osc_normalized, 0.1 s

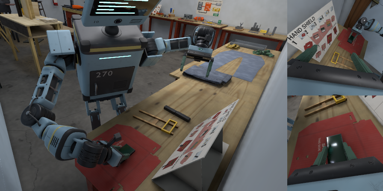R 502 -90 845, -34 69 -64, 91 41 -4, 50. L 436 294 1160, 49 -54 -68, -72 -70 3, 110. Base. Camera 991 -276 1468, -75 41 -52, 44 89 7

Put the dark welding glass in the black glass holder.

[-0.001, -0.001, -0.010, 0.010, -0.010, 0.002, 0.23, 0.000, 0.000, 0.000, 0.000, 0.000, 0.000, -1.00, 0.000, 0.000, 0.000]
